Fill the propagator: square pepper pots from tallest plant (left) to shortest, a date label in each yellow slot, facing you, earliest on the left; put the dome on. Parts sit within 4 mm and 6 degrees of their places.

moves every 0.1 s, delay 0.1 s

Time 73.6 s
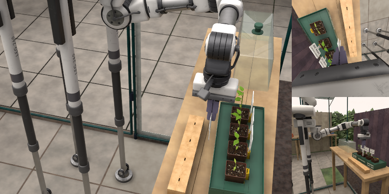C538 R549696468499600500403499526001e561648557

R534489461500497499500
R535497463499497499500
R533506470
R528513479500499499500
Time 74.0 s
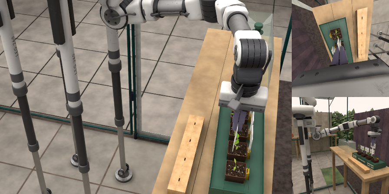C538 R563691451499600500403499523001e554648540

R517515488500499499500
R507514495
R503510498
R502506499
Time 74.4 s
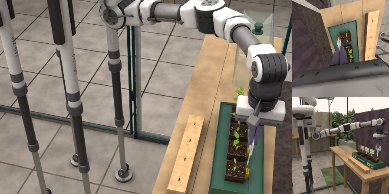C538 R571697445500600500402500522001e550651532

R500504500
hold
R500501500
hold
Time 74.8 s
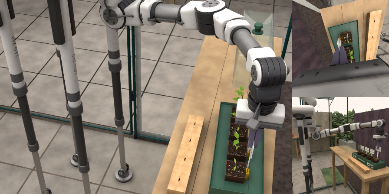C538 R572699445500600500402500522001e551652532

hold
hold
R500502500
R500504499
R501507499
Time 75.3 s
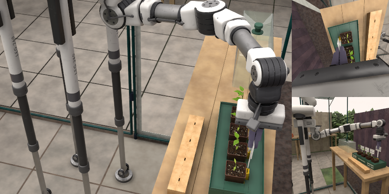C538 R572699445500600500402500522001e551652532

R500509499
R500508500
R500506500
hold
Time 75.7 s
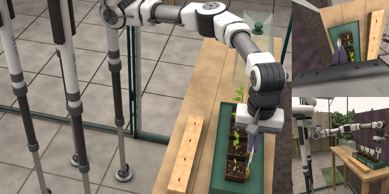C538 R572702445500600500402500521001e551654532

hold
hold
R500507500
R500514500
